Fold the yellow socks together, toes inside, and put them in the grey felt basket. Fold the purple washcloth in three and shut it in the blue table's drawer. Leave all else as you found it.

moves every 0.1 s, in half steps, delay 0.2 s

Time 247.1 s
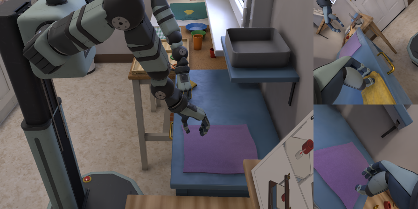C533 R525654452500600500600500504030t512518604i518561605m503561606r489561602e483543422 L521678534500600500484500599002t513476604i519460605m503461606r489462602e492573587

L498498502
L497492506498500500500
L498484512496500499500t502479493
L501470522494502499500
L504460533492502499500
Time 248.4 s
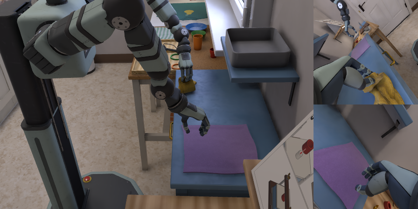C533 R525654452500600500600500504030t512518604i518561605m503561606r489561602e483543422 L526664557502599485485515598002t513476605i521463604m503461606r489462602e480567604

L506530543494500499500
L504530533496500499500t502480494i496506497m501505497r500499500
L503522521t501489497i497499500m500497499r500493501
L500514512t500500499i498485502m500488500r499484502
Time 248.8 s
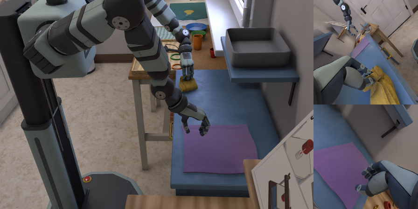C533 R525654452500600500600500504030t512518604i518561605m503561606r489561602e483543422 L527670567502598480485520597002t513476605i520462604m503460606r489462602e479576606

L499506506498500500500t500507500i499483501m500482499r500480500
Lt500509500i499480500m500485499
Li499487499m500488499
Lt500503500i499494499m500495500r501496499
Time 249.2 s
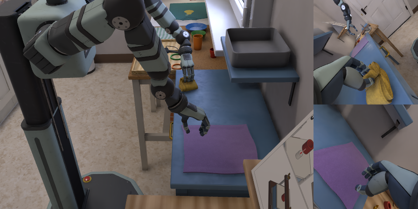C533 R525654452500600500600500504030t512518604i518561605m503561606r489561602e483543422 L528671568503598479485521597022t513479604i519445606m504444605r489443603e479578606

hold
Li500501500r500499500
hold
Lt500501500i500499500m500499500r500499500
L499500504502500498500t500504500i500495500m500496500r500495500
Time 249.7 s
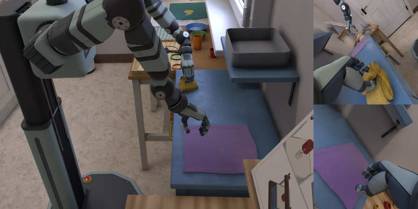C533 R525654452500600500600500504030t512518604i518561605m503561606r489561602e483543422 L528671568503598479485521597030t513482604i518439605m504439605r489439602e479578606

L502500512506500499500t500506500i500494500m500494500r500494500
L504500527510498501500
L507502541514498502500t500501500i500500501m500499500r500499500
L509496540510502501500t500502500i500498500m500498500r500498500
L508488531504504501500t500506500i500495500m500495500r500495500
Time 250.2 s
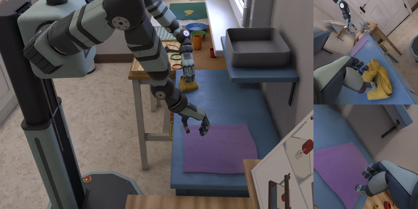C533 R525654452500600500600500504030t512518604i518561605m503561606r489561602e483543422 L529671573502599485484515597041t512487604i518434605m503434605r489433602e479576606

L504480513498506498500t500509500i500491500m500491500r500491500
L501472494490508497500t500508500i500492500m500492500r500492500
L501476480488508498500
L501486474492506499500
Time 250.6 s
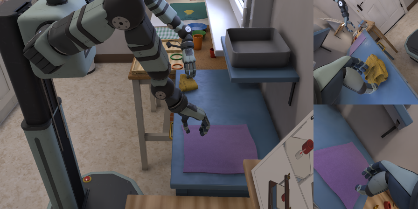C533 R525654452500600500600500504030t512518604i518561605m503561606r489561602e483543422 L530668578503599486488514598053t512493604i518428605m503428605r489427602e478575607

L499492474496502499500
L499496478
L498498488
hold
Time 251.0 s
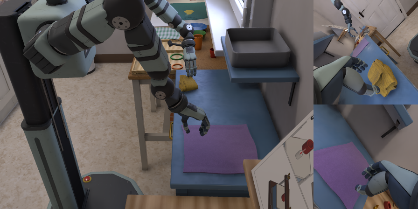C533 R525654452500600500600500504030t512518604i518561605m503561606r489561602e483543422 L531665573503598481491520598059t512497604i518425605m503424605r489424602e479575606

hold
hold
L493508505500492500500
L486520514500480502500
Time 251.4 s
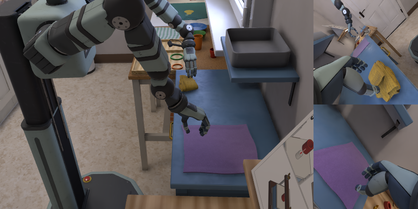C533 R525654452500600500600500504030t512518604i518561605m503561606r489561602e483543422 L531665572503598481491520598059t512497604i518425605m503424605r489424602e479575606

L482530516500472502500
L487534510500470500500
L493532505500480500500
L496526499500492500500
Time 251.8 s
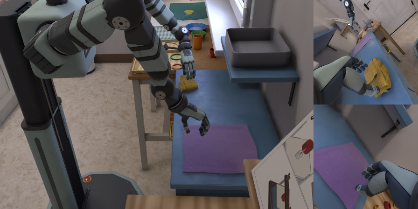C533 R525654452500600500600500504030t512518604i518561605m503561606r489561602e483543422 L528670574505598481475520595059t512497604i518425605m503424605r489424602e476576609

L498516498
L498508500
L498506500
hold
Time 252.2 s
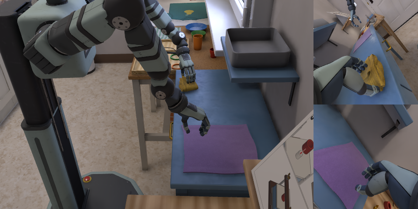C533 R525654452500600500600500504030t512518604i518561605m503561606r489561602e483543422 L528675575506598481469520593059t512497604i518425605m503424605r489424602e475580610

L498504498
L498506498
hold
L498504498t500499500i500501500m500501500
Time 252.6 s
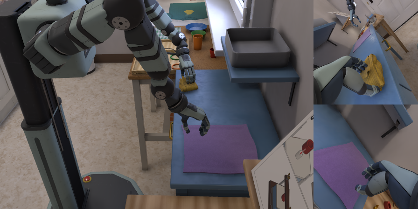C533 R525654452500600500600500504030t512518604i518561605m503561606r489561602e483543422 L528676575506598481469520593059t512497604i518425605m503424605r489424602e476581609

Lt500495500i500505500m500504500r500504500
Lt500494500m500505500r500505500
Lt500494500i500505500m500505500r500505500
Lt500495500i500505500m500505500r500505500
L498502500t500495500i500505500m500505500r500505500
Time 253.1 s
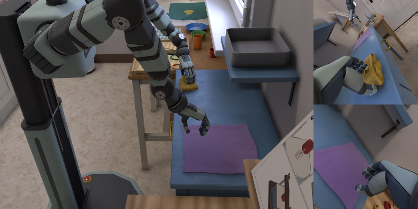C533 R525654452500600500600500504030t512518604i518561605m503561606r489561602e483543422 L528676574506598481469519593051t512492604i518429605m504428605r489428602e476581609

Lt500495500i500505500m500505500r500505500
Li500505500m500505500r500505500
Lt500496500i500505500m500505500r500505500
Lt500496500i500505500m500505500r500505500
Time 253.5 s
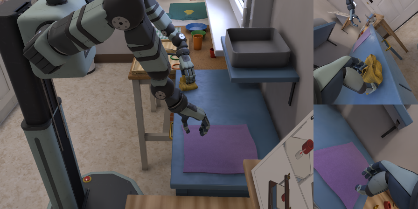C533 R525654452500600500600500504030t512518604i518561605m503561606r489561602e483543422 L528676574506598481469520593041t512488604i518434605m504433605r489434602e476581609

Lt500496500i500505500m500505500r500505500
Lt500496500i500505500m500506500r500505500
Lt500496500i500505500m500506500r500505500
Lt500496500i500506500m500506500r500505500
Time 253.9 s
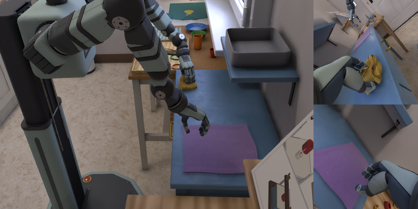C533 R525654452500600500600500504030t512518604i518561605m503561606r489561602e483543422 L528676574506598481469520593034t513485604i518438605m504438606r489440602e476581609

Lt500495500i500506500m500506499r500506500
Lt500495500i500506500m500507499r500506500
Lt500494500i500507500m500507500r500506500
Lt500494500i500508500m500506500r500506500
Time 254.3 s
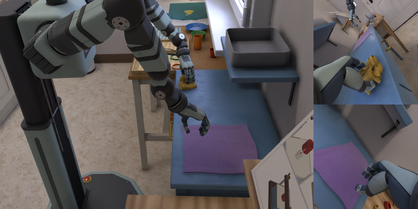C533 R525654452500600500600500504030t512518604i518561605m503561606r489561602e483543422 L528676574506598481470520593027t513483605i518443606m503443606r489446603e476581609

L498502500500500500500t500493499i500508499m500507499r500506499
L498504502t499497500i500510499m500508499r500507499
Lt499498499i500510499r500507499
Lt499496499i499505499m500503499r500504500
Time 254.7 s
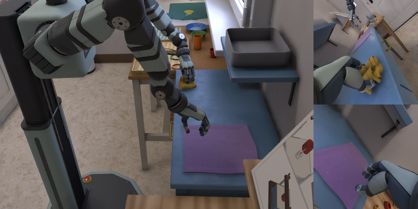C533 R525654452500600500600500504030t512518604i518561605m503561606r489561602e483543422 L528676574506598481470520593021t513482605i518448607m503448606r489452602e476581609

Lt500488498i499507497m500504498r501504500
Lt500494499i499506498m500505499
Li500504499m500507499r500506499
Li500503499m500504499r500506499
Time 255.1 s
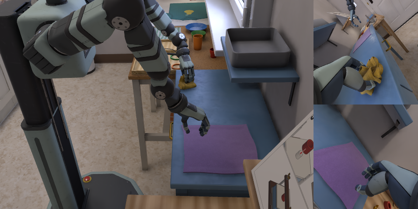C533 R525654452500600500600500504030t512518604i518561605m503561606r489561602e483543422 L528676574506598481470520593020t513482605i518450606m503450606r489456603e476581609

Lt500487498i500507498r500501499
Lt500480496i499510496m501504497r501500499
Lt501475494i499513495m501506497
hold
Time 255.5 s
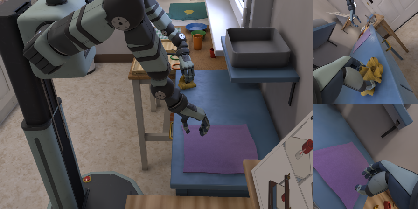C533 R525654452500600500600500504030t512518604i518561605m503561606r489561602e483543422 L528676574506598481470520593017t514481605i518451606m503451606r489457603e476581609

Lt500479494
hold
Li499513495r500503499
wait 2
L498494500
L496484499
L496470497t500479494
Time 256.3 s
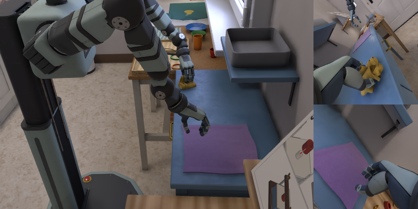C533 R525654452500600500600500504030t512518604i518561605m503561606r489561602e483543422 L528675574506598481470520593015t514479605i517451606m503452605r489457603e476580609

L497454496m500506498
L496438487500496500500
L495428477502492500500i500514495
L497420463502488500500r501503499
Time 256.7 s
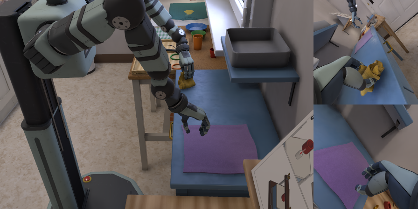C533 R525654452500600500600500504030t512518604i518561605m503561606r489561602e483543422 L528668574506598481469520593013t514478605i517451606m503452606r489457603e473572611

L496414455504484503500m501507497
L496410451504482503500i498514495e469434504
L497410449504482503500t500479493
L497410447504482503500r500504499
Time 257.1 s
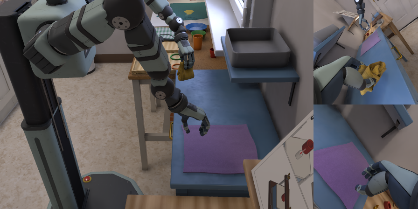C533 R525654452500600500600500504030t512518604i518561605m503561606r489561602e483543422 L527649565507598484460517590013t514478605i519452606m504453606r489457603e467556612

L499412445502480500500t501478493i498514495
L504418440500478500500
L508420437500476498500
L511424435498476498500m500507497
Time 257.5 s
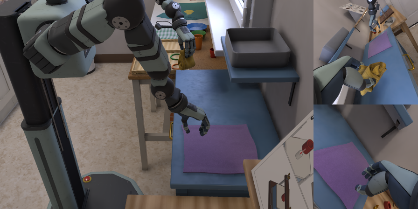C533 R525654452500600500600500504030t512518604i518561605m503561606r489561602e483543422 L527630553508599487446516583013t514478605i518452607m504453606r488458603e462544610

L513424431498474498500
L513426429498472498500i499515494
L513426429496474497500
L515424431497474496500e500452441
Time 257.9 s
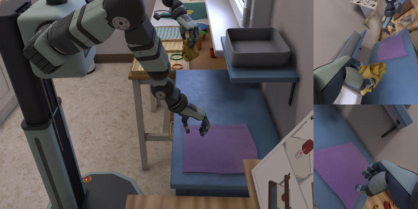C533 R525654452500600500600500504030t512518604i518561605m503561606r489561602e483543422 L530613539512599488432517571013t513478605i518452607m504453606r488458603e462532600

L515424431499472496500e499452433
L513428433498472498500
L512432437498476498500i497514495
L509446451498482498500
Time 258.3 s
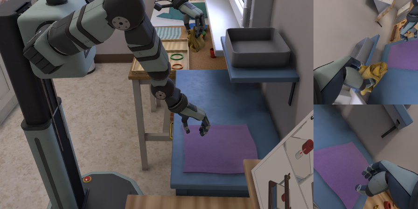C533 R525654452500600500600500504030t512518604i518561605m503561606r489561602e483543422 L534596524517598489419520555013t512478605i520453606m504453606r488458604e462521586

L504464468498486498500t502477493
L502484484r501504499
Lm500508497
L498500502
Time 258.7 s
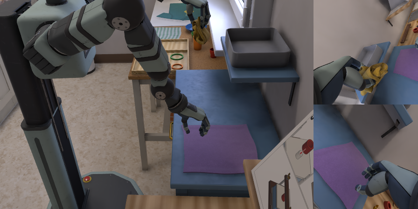C533 R525654452500600500600500504030t512518604i518561605m503561606r489561602e483543422 L536586514519598490413521544013t512478605i519453607m504453606r488458604e461516576

hold
Li498515494
hold
hold
